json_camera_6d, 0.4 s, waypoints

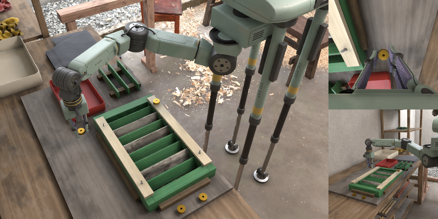R -316 76 1202, 0 71 71, -90 30 -30, 25. Base. Camera 981, 0 -71 -71
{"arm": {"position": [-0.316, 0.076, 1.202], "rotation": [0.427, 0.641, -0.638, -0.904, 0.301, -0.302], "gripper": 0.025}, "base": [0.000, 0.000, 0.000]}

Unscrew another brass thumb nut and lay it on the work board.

{"arm": {"position": [-0.316, 0.103, 1.229], "rotation": [-0.045, 0.705, -0.708, -0.999, -0.031, 0.032], "gripper": 0.000}, "base": [0.000, 0.000, 0.000]}
